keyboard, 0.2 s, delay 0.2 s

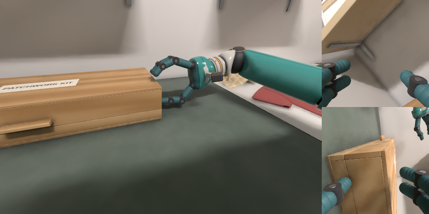R 1 136 342, -92 21 -32, -23 -97 2, 64, tips 0 -41 145, 12 40 147, -12 40 147. L -399 -41 177, -35 -25 90, 58 70 42, 66, tips 0 42 146, 12 -41 147, -12 -41 147. Base. Head -24 30. Camera 209, 0 50 87, 100 0 0

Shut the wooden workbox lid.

R> d8 r8 w3 z49 thumb 0 -14 0 index 0 14 0 middle 0 11 0
